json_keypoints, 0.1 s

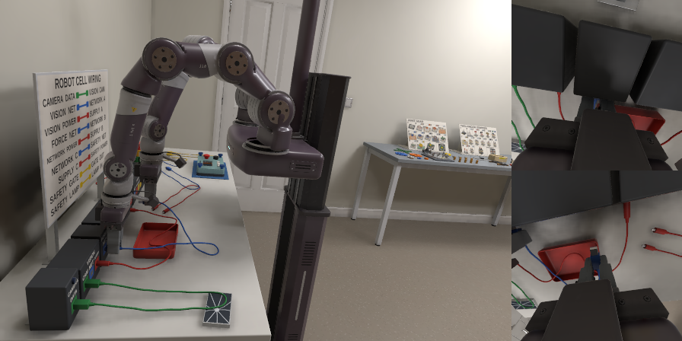R 379 100 908, 1 0 -100, 0 -100 0, 15. L 440 266 843, 5 0 -100, 0 -100 0, 15. Base. Camera 236 1050 1322, -17 -94 -29, -98 14 12
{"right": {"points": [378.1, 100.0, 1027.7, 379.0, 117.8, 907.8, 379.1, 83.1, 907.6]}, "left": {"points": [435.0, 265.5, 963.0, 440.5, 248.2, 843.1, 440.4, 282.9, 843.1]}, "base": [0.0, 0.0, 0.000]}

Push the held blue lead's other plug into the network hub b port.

{"right": {"points": [378.0, 100.1, 1027.8, 378.9, 110.6, 907.8, 378.9, 90.6, 907.7]}, "left": {"points": [444.8, 265.9, 962.7, 452.1, 256.1, 842.9, 452.1, 276.1, 842.9]}}
